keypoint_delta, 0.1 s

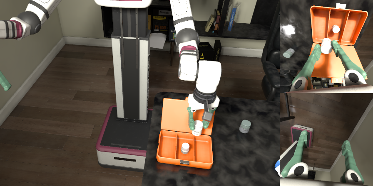R -515 524 695, 0 100 0, -99 0 14, 100. L 200 612 593, 0 100 0, -98 0 -18, 30. Camera 724, 0 63 78, 100 0 0

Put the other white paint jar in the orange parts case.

R500500500 L473504503528500505471500494
